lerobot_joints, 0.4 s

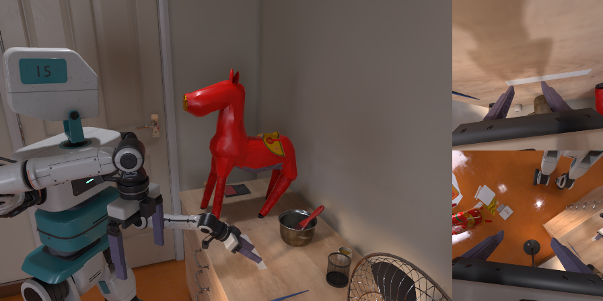R joints 129 34 -114 74 -60 98 -145, 516 -241 422, 0 0 -100, 0 100 0, 128. L joints 10 -3 2 93 -34 -67 44, 558 363 33, 54 49 -69, -68 74 0, 73. Torso joints 363. Camera 1031 -807 980, -42 83 -37, 89 45 -1
{"right_j1.pos": 128.5, "right_j2.pos": 33.8, "right_j3.pos": -114.1, "right_j4.pos": 73.8, "right_j5.pos": -59.8, "right_j6.pos": 98.1, "right_j7.pos": -144.6, "right_grip.pos": 100, "left_j1.pos": 9.8, "left_j2.pos": -2.5, "left_j3.pos": 1.8, "left_j4.pos": 92.8, "left_j5.pos": -33.6, "left_j6.pos": -67.1, "left_j7.pos": 43.8, "left_grip.pos": 57, "t1.pos": 362.8}

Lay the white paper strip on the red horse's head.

{"right_j1.pos": 128.4, "right_j2.pos": 33.6, "right_j3.pos": -114.1, "right_j4.pos": 73.6, "right_j5.pos": -59.8, "right_j6.pos": 98.1, "right_j7.pos": -144.6, "right_grip.pos": 100, "left_j1.pos": 10.9, "left_j2.pos": -2.2, "left_j3.pos": 2.2, "left_j4.pos": 87.4, "left_j5.pos": -34.8, "left_j6.pos": -63.8, "left_j7.pos": 46.3, "left_grip.pos": 57, "t1.pos": 362.8}
